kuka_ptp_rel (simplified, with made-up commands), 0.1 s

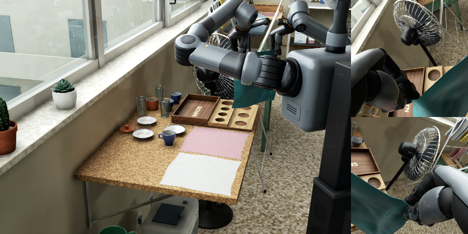R joints 60 51 -35 126 57 -102 68, 541 -83 326, -1 7 -100, 100 5 -1, 0, tips 15 44 124, 24 52 125, 6 53 125, -13 48 121. L joints 79 67 -49 107 -106 83 -125, 541 85 330, 0 -8 -100, -100 6 0, 0, tips 8 -46 121, 23 -41 121, 6 -57 128, -13 -47 121. Torso joints 735. Base. Camera -1066 936 794, 87 -30 -39, -32 -95 0

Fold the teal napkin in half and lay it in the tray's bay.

R: PTP_REL {A1 0.05, A2 -0.04, A3 -0.04, A4 0.00, A5 -0.01, A6 -0.04, A7 0.04}
L: PTP_REL {A1 0.11, A2 -0.09, A3 0.00, A4 0.05, A5 0.01, A6 0.11, A7 0.14}
SET_base({forward 0.0, left 0.0, turn_left -3.14})
